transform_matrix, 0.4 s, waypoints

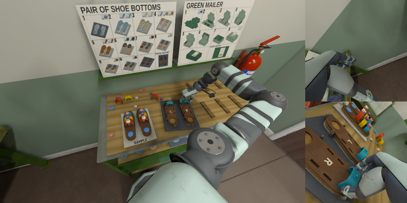R 299 -503 944, 0 0 -100, 60 80 0, 26, tips 13 13 104, 12 64 105, 5 38 53, -8 36 47. L 449 356 1106, 0 0 -100, -100 0 0, 81, tips 13 10 103, 18 -89 104, 3 -89 105, -11 -90 102. Base. Head -41 49. Camera 111 -53 1454, 49 -43 -76, -66 -75 0
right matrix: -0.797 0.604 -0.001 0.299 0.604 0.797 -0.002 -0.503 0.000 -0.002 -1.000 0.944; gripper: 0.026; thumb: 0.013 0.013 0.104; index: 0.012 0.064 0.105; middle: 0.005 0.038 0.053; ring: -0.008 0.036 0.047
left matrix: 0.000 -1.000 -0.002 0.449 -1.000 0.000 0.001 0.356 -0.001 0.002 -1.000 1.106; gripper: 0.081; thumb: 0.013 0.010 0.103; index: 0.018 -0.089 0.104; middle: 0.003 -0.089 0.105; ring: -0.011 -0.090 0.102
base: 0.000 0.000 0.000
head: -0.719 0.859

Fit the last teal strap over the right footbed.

right matrix: -0.796 0.605 0.001 0.296 0.605 0.796 -0.002 -0.503 -0.002 -0.002 -1.000 0.931; gripper: 0.011; thumb: 0.014 0.031 0.101; index: 0.014 0.046 0.101; ring: -0.008 0.035 0.048
left matrix: 0.000 -1.000 -0.001 0.448 -1.000 0.000 -0.001 0.356 0.001 0.001 -1.000 1.106
